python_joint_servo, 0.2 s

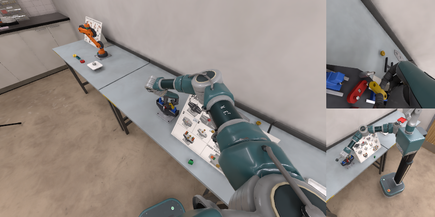R joints 82 25 -114 55 -107 95 -70, 594 -276 912, -36 -4 -93, 15 -99 -1, 3, tips 17 33 107, 19 58 108, 7 44 66, -10 42 58, -22 41 53. Torso joints 797. Base. Camera 127 -32 1515, 60 -23 -76, -36 -93 0
arm.servo_j([1.424, 0.432, -1.983, 0.967, -1.874, 1.667, -1.228])
arm.gripper.move(0.003)
arm.move_thumb(0.017, 0.033, 0.107)
arm.move_index(0.019, 0.058, 0.108)
arm.move_middle(0.007, 0.044, 0.066)
arm.move_ring(-0.010, 0.042, 0.058)
arm.move_little(-0.022, 0.041, 0.053)
torso.move(0.797)
base.move(0.000, 0.000, 0.000)

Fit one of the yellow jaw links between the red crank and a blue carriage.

arm.servo_j([1.412, 0.413, -1.979, 0.925, -1.866, 1.667, -1.233])
arm.gripper.move(0.000)
arm.move_thumb(0.018, 0.035, 0.106)
arm.move_index(0.019, 0.054, 0.106)
arm.move_little(-0.021, 0.041, 0.053)
